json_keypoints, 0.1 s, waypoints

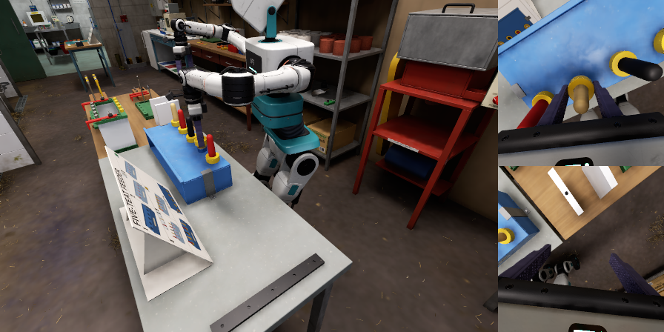R 400 -440 275, 0 0 -100, -50 -87 0, 128. L 425 110 154, 0 0 -100, -6 -100 0, 53. Base. Camera 483 1038 643, -22 -79 -57, -95 30 -4
{"right": {"points": [399.8, -439.5, 395.4, 437.0, -375.5, 275.4, 363.4, -503.9, 275.3]}, "left": {"points": [424.7, 110.5, 274.5, 422.5, 74.0, 154.5, 427.0, 146.8, 154.4]}, "base": [0.0, 0.0, 0.000]}

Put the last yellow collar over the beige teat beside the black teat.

{"right": {"points": [400.2, -440.0, 395.3, 436.3, -375.2, 275.4, 364.1, -504.4, 275.2]}, "left": {"points": [424.7, 109.8, 264.5, 422.8, 78.0, 144.3, 426.7, 142.9, 144.7]}}
